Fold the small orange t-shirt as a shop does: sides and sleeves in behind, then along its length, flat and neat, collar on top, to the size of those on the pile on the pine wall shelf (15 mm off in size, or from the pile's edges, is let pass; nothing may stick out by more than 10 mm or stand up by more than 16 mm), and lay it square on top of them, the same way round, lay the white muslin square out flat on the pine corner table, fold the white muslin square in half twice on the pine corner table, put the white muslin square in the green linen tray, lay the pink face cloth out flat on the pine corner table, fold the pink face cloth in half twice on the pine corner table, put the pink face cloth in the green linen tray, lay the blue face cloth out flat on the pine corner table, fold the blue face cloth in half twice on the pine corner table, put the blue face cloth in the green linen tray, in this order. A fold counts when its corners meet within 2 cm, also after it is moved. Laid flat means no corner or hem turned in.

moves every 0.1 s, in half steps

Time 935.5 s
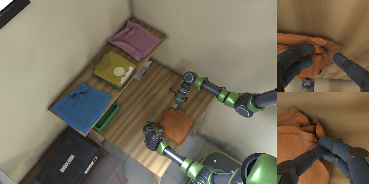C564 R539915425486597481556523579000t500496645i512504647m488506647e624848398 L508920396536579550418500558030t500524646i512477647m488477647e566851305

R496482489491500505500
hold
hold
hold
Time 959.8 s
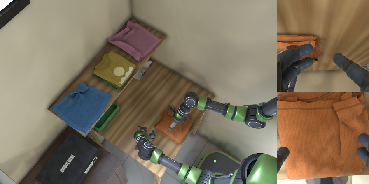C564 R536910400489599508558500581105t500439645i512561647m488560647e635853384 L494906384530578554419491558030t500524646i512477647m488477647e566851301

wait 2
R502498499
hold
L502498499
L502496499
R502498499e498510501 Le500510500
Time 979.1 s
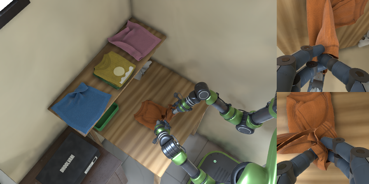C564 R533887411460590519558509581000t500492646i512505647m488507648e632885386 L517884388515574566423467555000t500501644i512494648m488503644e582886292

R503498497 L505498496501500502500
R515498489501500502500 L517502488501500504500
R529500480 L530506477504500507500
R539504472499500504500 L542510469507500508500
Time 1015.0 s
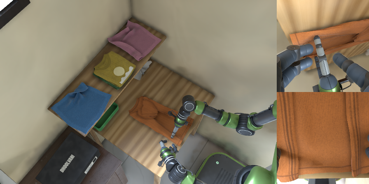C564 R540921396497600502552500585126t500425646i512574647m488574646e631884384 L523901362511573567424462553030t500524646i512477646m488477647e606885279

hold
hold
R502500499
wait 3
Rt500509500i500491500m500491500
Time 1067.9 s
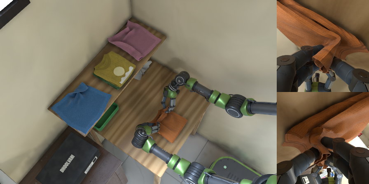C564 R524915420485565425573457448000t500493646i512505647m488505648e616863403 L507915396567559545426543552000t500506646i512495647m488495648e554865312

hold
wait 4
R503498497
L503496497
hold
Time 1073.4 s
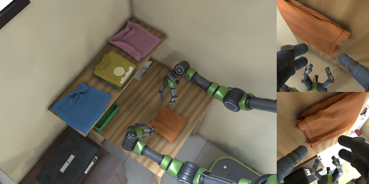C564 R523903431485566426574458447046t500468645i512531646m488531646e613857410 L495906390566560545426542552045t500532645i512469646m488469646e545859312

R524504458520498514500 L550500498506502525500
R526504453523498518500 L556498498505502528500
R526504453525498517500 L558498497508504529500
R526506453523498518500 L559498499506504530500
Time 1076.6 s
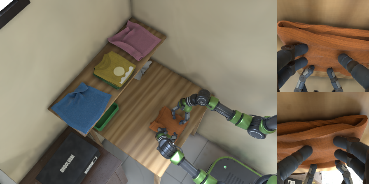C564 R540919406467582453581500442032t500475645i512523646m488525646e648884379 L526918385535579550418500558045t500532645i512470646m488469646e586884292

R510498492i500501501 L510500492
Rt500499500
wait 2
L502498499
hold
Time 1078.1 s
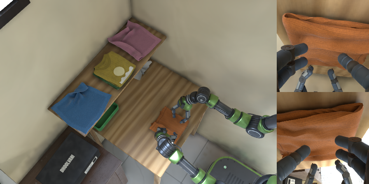C564 R540913406470582451581496442040t500471645i512528647m488528646e645883381 L524912383537580548418504558045t500532645i512469647m488469646e584883293

hold
hold
hold
hold
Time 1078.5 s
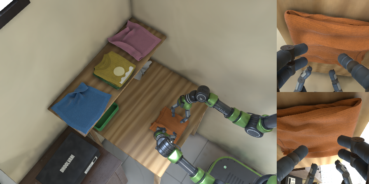C564 R540911406470582451581495442045t500469645i512530647m488530646e644883381 L524910383538580547418505558045t500532645i512469646m488469646e583883294

R494496502499500498500t500495500i500505500m500505500 L497496503t500505500i500495500m500495500
R489494506t500487500i500513500m500513500 L490494508497500499500t500513500i500487500m500487500
R482492508497500497500t500479500i500521500m500521500 L484494510497500497500t500521500i500479500m500479500
R480492511496500495500t500474500i500526500m500526500 L481492513496500495500t500526500i500474500m500474500
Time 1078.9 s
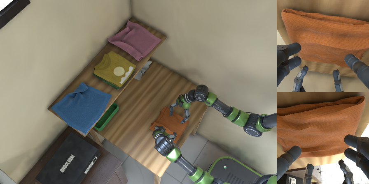C564 R538910407471582450581493442073t500454645i512544647m488545647e642882382 L522910384539580546419507558074t500546646i512455647m488455647e581882296

R479492512496500495500t500479500i500522500m500521500 L481492513496500495500t500521500i500479500m500479500
R480492511496500495500t500487500 L481492513496500495500
R480492511 L483492512494500496500
R482492510496500495500 L481492513
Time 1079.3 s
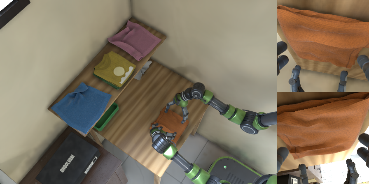C564 R535909409473581448581490442107t500437645i512562647m488561647e638880385 L519909386541580544419511557107t500563646i512439647m488439647e577881299

R480492511m500501500 L481492513495500498500
R480492511498500494500 L481492513497500497500
R480492511498500494500 L481492513496500495500
R480492511496500495500 L483492512496500495500
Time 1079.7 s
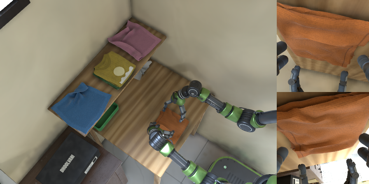C564 R531908411476581447581486442108t500437645i512562647m488562647e633878388 L516908389543580542419513557107t500563646i512438647m488439646e573879302

R482494510 L483492512
R482496510497500497500 L484496510497500497500
R486500509 L484500510
R486504509499500498500 L488506508497500499500
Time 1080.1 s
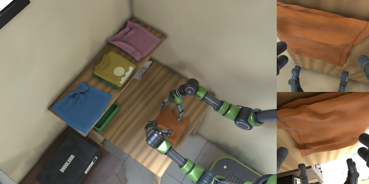C564 R529908412477581445580484443108t500437645i512562647m488562647e630876390 L513908390545580541419516557107t500563646i512438647m488439646e570876305

R489510506 L490508508
R491512505 L492512507
R493512504 L493512504
R493512504 L493514504
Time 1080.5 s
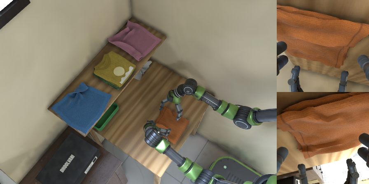C564 R527910413478581445580483443108t500437645i512562647m488562647e628875391 L512910392545580540420516557107t500563646i512438647m488439646e568875306

R493514504 L493514504
R493514504 L493514504
R497510503
hold
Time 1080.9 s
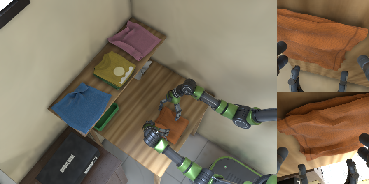C564 R526912414478581445580483443108t500437645i512562647m488562647e627874391 L510912392545580540419516557107t500563646i512438647m488439646e567875306

hold
hold
R498508501 L499508503
R495518504 L496518506
R491524505 L494526506
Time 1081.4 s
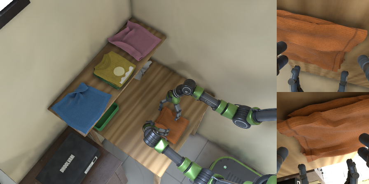C564 R525913415478581445580484443108t500437645i512562647m488562647e627874392 L510913393545580540419516557107t500563646i512438647m488439646e567875307

R491526505 L494528506
R497522503 L499526503
R504520499 L502520499
R507516496 L507516496
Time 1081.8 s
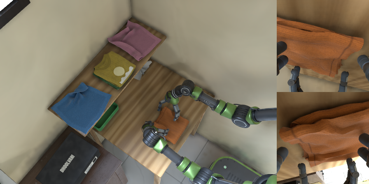C564 R524917415478581445580483443108t500437645i512562647m488562647e626873392 L509917394545580540419516557107t500563646i512438647m488439646e566874307

R510514492 L508514493
R512510492 L512510492
R514506491 L514506491
R513502489 L514502491
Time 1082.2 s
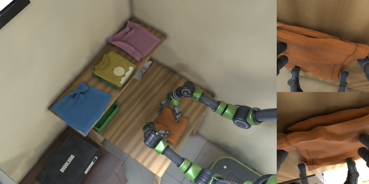C564 R526919414478581445580484443108t500437645i512562647m488562647e627875391 L511919393545580540419516557107t500563646i512438647m488439646e568875306

R515502489 L514500491
R512502492 L512502492
R507504496 L508504493
R504506499 L505506496
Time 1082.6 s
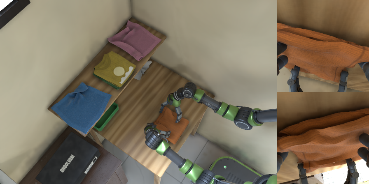C564 R527920413478581446580484443108t500437645i512562647m488562647e629876390 L512920391545580540419516557107t500563646i512438647m488439646e569876305

R502508499 L502506499
hold
hold
hold
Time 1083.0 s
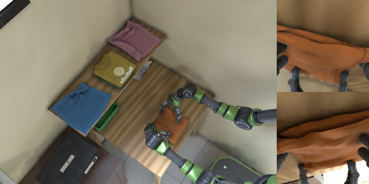C564 R527921413477581446580484443108t500437645i512562647m488562647e629876390 L512921391545580540419516557107t500563646i512438647m488439646e570876305

R503500497t500495500i500504500m500504500 L503500497t500504500i500496500m500495500
R505500496t500487500i500511500m500511500 L505500496t500513500i500489500m500488500
R507500496500500500500t500485499 L507500496t500514499m500489500
R509502495t500487499 L507500496501500502500t500512498
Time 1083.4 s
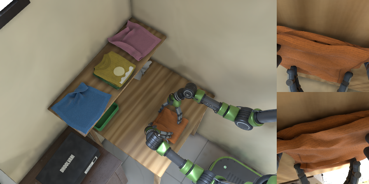C564 R528921413477581446580485443126t500425645i512572647m488572647e630876390 L513921391544580541419516557126t500575645i512428647m488427646e570877305

R509502495500500500500 L507502496t500507498
R507502496 L507500496
R506502494500500500500 L507500496t500501500
R506502494t500501500 L507500496500500500500t500499500
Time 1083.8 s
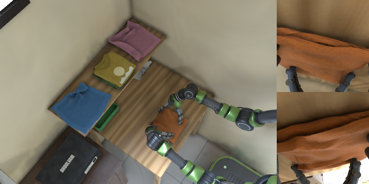C564 R529921412476581446581485443126t500420644i512573647m488573647e631877389 L514921390544580541419515557126t500580644i512427647m488427646e571877304

R508502493500500500500t500502500 L509500495t500497501
R509500495t500504500 L508498493501500502500t500496501
R507500496t500505501 L507498496t500496501
Rt500505501 Lt500496501
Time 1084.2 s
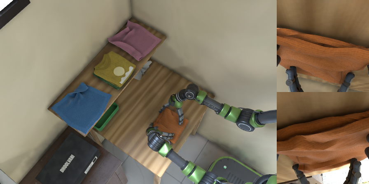C564 R530921412476581446581486443126t500423644i512573647m488573647e632877388 L515921390543580541419514557126t500576645i512427647m488427646e572878303

Rt500505501 Lt500497501
Lt500497501
Rt500503501
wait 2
R500496500t500502501 L500496500499500498500
R496492501499500498500 L496492501
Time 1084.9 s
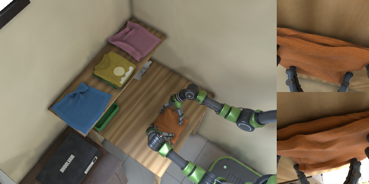C564 R530921412476581446581486443126t500427645i512573647m488573647e632877388 L515921390543580541419515557126t500573646i512427647m488427646e572878303

R495488504499500496500 L495486504499500496500
R493486504t500501501 L491484505t500501500
R491484505t500500501 L492482507t500501500
R490480508t500498500 L490482508
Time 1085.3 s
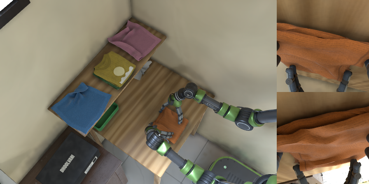C564 R528919412478581446580484443126t500427646i512573647m488573647e630876389 L513919391545580541419516557126t500574646i512427647m488427646e571877304

R488478508 L490480508
R488476508 L488476508
R490474508 L490472508
R492470507 L491470505
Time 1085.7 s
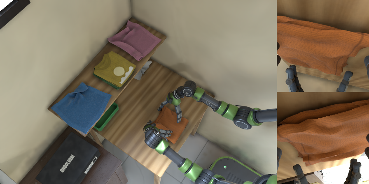C564 R527915414478581446580484443126t500426646i512573647m488573647e628875391 L511915392545580540419516557126t500574646i512427647m488427646e568876306

R493468504 L495468504
R495468504 L495466504
R498476501
R500484500 L500484500
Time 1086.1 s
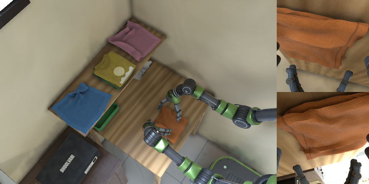C564 R526911414478581446580484443126t500426646i512573647m488573647e627874391 L510911393544580541419516557126t500574646i512427647m488427646e567875307

hold
hold
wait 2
R498500501t500508500i500492500m500492500 L498500501t500492500i500508500m500509500
R497500503t500511500i500489500m500488500 L497500503t500488500i500512500m500512500
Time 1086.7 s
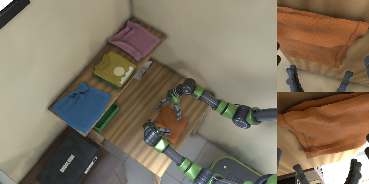C564 R525911415478581446580484443126t500427646i512572647m488571647e627874392 L510910393545580540419516557126t500573646i512429647m488428647e567875307

R495500504t500511500i500489500m500489500 L496500506i500511500m500512500
R493500504i500498500m500498500 L496502506i500502500m500499500
R493502504t500508501i500494501m500494501 L496502506t500492501i500506501m500507501
R495502504t500502500i500498500m500498500 L494502506t500498500i500503500m500503500
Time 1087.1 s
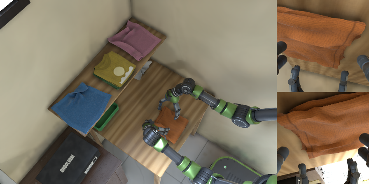C564 R524911415478581446580484443107t500438646i512563647m488562647e625873392 L510911394545580540419516557108t500562646i512438647m488437647e566874308

R495502504t500502499i500497499m500497499 L494500506t500492501i500506501m500507501
R495500504t500500499i500498499m500499499 L494500506t500479500i500516501m500515501
R493500504t500512501i500493501m500492501 L496500506t500498500i500501500m500502500
R495500504t500500499i500499500m500499500 L495500504t500490500i500509500m500510500
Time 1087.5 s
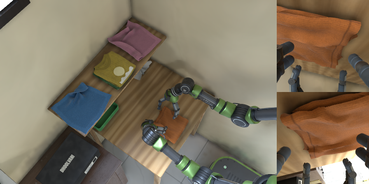C564 R523912416478581446580484443098t500443646i512558647m488558647e624872393 L508911395545580540419516557080t500547647i512450648m488449648e565873309

R497500503t500498500 L497500503t500512498i500492498m500493498
Rt500494499m500503499 Lt500509499
Lm500492499
hold
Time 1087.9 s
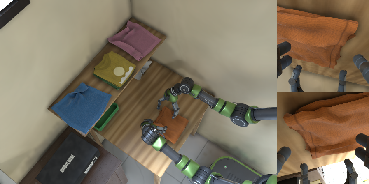C564 R523912417478581446580484443099t500441646i512557647m488557647e624872393 L508911395545580540419516557097t500557646i512443647m488444647e564873309

hold
hold
R501508497497500497500 L502508499497500497500
R501516497493500492500 L501518497496500493500
R502524499492500490500 L501524497492500490500
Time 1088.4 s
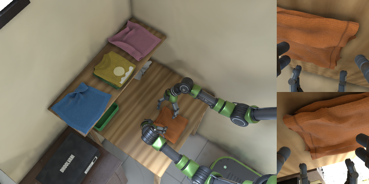C564 R523913417479581445580482443100t500441645i512558647m488558646e623871394 L508913395546580540420518557099t500559646i512442646m488442647e564872309

R502526499492500488500 L501526497492500488500
R504522499492500490500 L504522499492500490500
R505516496493500492500 L507518496493500492500
R509512495495500491500 L509512495493500492500
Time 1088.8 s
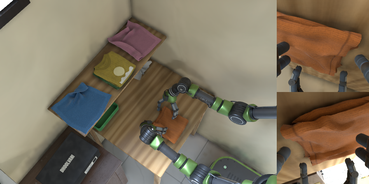C564 R523917416484579441579475444100t500441645i512558647m488558646e621870395 L508917395550578536421525556099t500559646i512442646m488442647e562870311

R510510492496500493500 L510510492496500493500
R512506492 L512506492496500495500
R513504489 L512504492
R513502489499500498500 L514502491
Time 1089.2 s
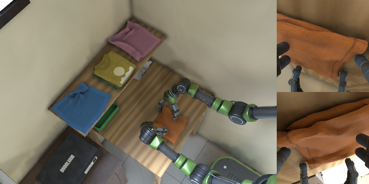C564 R524918415486578440578471445100t500441645i512558647m488558646e621870395 L509918394553578534422529555099t500559646i512442646m488442647e562870311

R515500489 L516500490
R515500489 L515498489
R516498490 L515500489
R512502492 L512502492
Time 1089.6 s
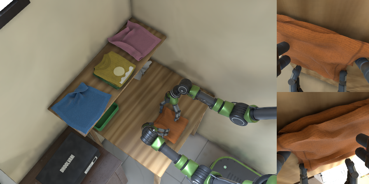C564 R526918414486578439578471445100t500441645i512558647m488558646e623871394 L511918393553578534422529555099t500559646i512442646m488442647e564872310

R507504496501500502500 L509506495
R505508496 L505506496503500501500
R504508499501500504500 L503508497503500503500
R504508499504500507500 L503508497504500507500
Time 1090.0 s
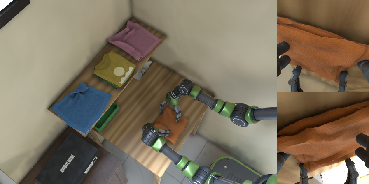C564 R527919413485579440578472444100t500441645i512558647m488558646e624872393 L512919392552578535422528555099t500559646i512442646m488442647e565873309

R505508496507500508500 L503508497505500509500
R505510496508500510500 L505508496508500512500
R505510496508500512500 L503510497508500512500t500501499
R505510496508500512500 L505510496508500512500
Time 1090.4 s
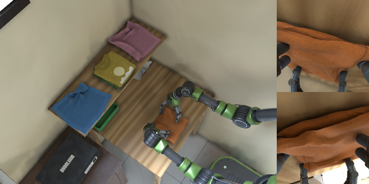C564 R527920413481580443580479443100t500441645i512558647m488558646e627874391 L512920392548579538420521557099t500559646i512442646m488442647e568875307

R505510496508500512500 L504508499508500512500
R503508497507500508500 L504506499
L504504499504500505500
Lt500501500
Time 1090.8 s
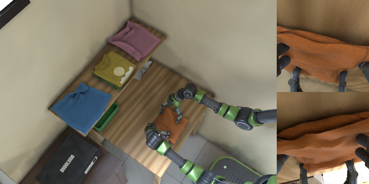C564 R528921413476581446581485443100t500441645i512558647m488558646e630876390 L513921392544580541419515557100t500559645i512442646m488442647e570877305

R502502499
hold
hold
R504502499500500500500t500490500i500510499m500508500 L503500497500500500500t500509500i500492500m500492500
R507502496t500483500i500517499m500513500 L505500496t500517500i500484500m500487500
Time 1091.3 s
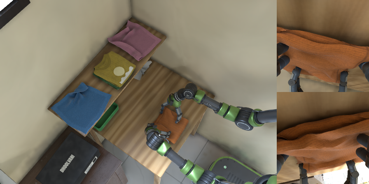C564 R528921413476581447581486443107t500437646i512562647m488561647e630876389 L513921392543580541419514557107t500563645i512439647m488439647e571877304

R509502495t500482499i500518498 L507500496501500502500t500518499i500482499
R509502495500500500500t500486498i500508500 L509502495t500514498i500491500
R507504496500500500500i500499500 L509504495i500500501
R507504496t500498499i500497501m500498500 L507502496500500500500t500501500i500503501m500501500
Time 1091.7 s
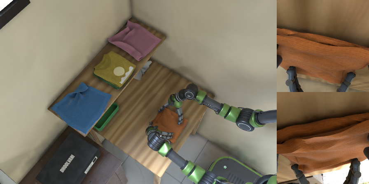C564 R529921412475581447581487443126t500421644i512573646m488571646e632877389 L514921391542580542419513557126t500579644i512427647m488429647e572878303

R509502495500500500500t500508503i500494502m500494502 L506502494t500491504i500506502m500506502
R510502492t500515505i500491503m500490503 L508502493500500500500t500483506i500510503m500510503
R510502492500500500500t500516505i500490503m500490502 L508502493500500500500t500480506i500512503m500512503
R510502492i500493502m500494501 L510502492500500500500
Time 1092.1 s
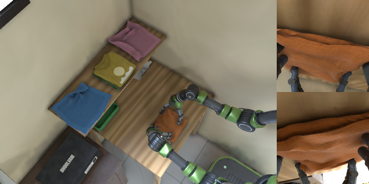C564 R530921411474581447581488442114t500432648i512565649m488561649e633878388 L515921390541580543419511557111t500565649i512436649m488439649e573878302

L509504495
Rt500502500i500499500m500501500 Lt500497500i500501500m500501500
R504504499499500498500t500499499i500501499m500502499 Lt500501499i500498499m500497499
Rt500497499i500503499m500504499 Lt500504498i500497498m500495498
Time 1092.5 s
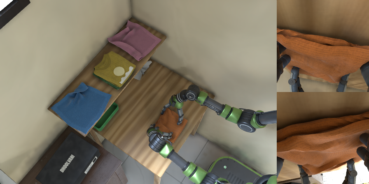C564 R530921411474581447581489443111t500434648i512564649m488561648e634878387 L515921390541580543419511558106t500562649i512437649m488441649e574879302

Rt500497499i500503499 Lt500505498i500496498m500495498
Rt500497499m500503499 Lt500505498
Rt500497499i500502499 Lm500498499
Rt500497499m500502499
Lt500502499m500499499
Rt500498499 Lt500502499
Ri500501500 Li500499499
